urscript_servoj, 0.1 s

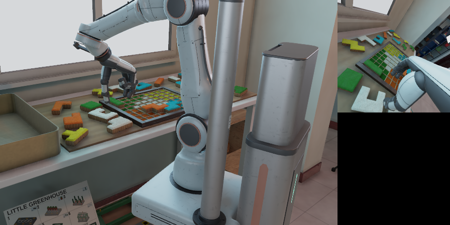R joints 4 6 108 -65 90 85, 517 -168 105, 0 0 -100, -21 -98 0, 81, tips 21 15 177, 34 117 178, 9 118 178, -14 57 94, -30 55 85. Torso joints 360. Base. Camera -340 865 570, 47 -80 -37, -85 -52 4
servoj([0.0696, 0.1007, 1.8915, -1.1293, 1.5739, 1.4793])
rq_move(103)
set_thumb([0.021, 0.015, 0.177])
set_index([0.034, 0.117, 0.178])
set_middle([0.009, 0.118, 0.178])
set_ring([-0.014, 0.057, 0.094])
set_little([-0.030, 0.055, 0.085])
set_torso([0.360])
set_base([0.000, 0.000, 0.0000])

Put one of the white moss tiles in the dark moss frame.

servoj([0.0169, 0.0366, 1.9722, -1.1178, 1.5757, 1.5044])
set_base([0.000, 0.000, -0.0001])
